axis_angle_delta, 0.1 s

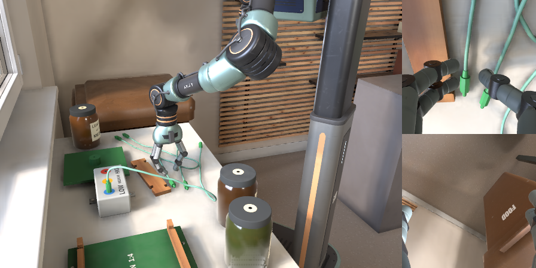R 428 -365 255, 0 0 -100, 0 100 0, 126, tips 0 -75 146, 12 74 147, -12 74 147. L 245 461 44, -5 2 -100, -55 -84 1, 21, tips 0 20 146, 12 -19 146, -12 -18 146. Base. Camera -359 1209 604, 50 -76 -42, -84 -55 1

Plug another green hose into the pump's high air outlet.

right position: 0.0 0.0 0.0; rotation: 0.70 -0.72 -0.02 0.1
left position: 0.6 -0.8 -1.7; rotation: 0.97 -0.01 -0.26 0.2; gripper: 2.1; thumb: 0.0 0.0 0.0; index: 0.0 0.0 0.0; middle: 0.0 0.0 0.0
base: 0.0 0.0 0.0
